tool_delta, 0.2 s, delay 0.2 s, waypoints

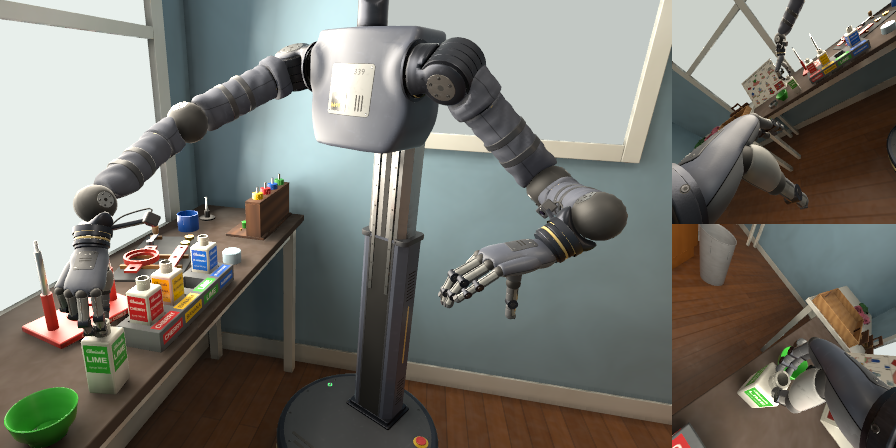R -411 445 674, 0 100 0, 18 0 -98, 21, tips 15 28 125, 24 65 125, 6 65 125, -10 40 66, -21 39 59. L 247 347 619, -26 96 -1, 96 26 2, 96, tips 15 12 123, 21 -106 124, 4 -106 125, -13 -107 122, -28 -104 102. Base. Camera 1362, 1 33 94, 100 -4 0

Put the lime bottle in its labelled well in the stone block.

R500500490500500500483t502516495i499491497m500494498r500500495l501501495 L500500500499500500500 B500500500
